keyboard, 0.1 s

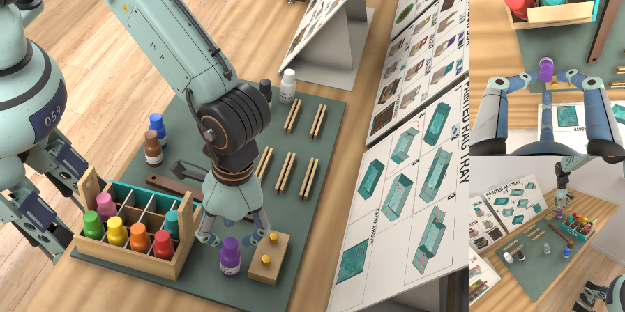R 8 706 511, 0 100 0, 79 0 61, 37, tips 0 -27 146, 23 13 146, -23 13 146. Base. Camera 821, 1 72 70, 100 -2 0

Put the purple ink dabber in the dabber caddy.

-
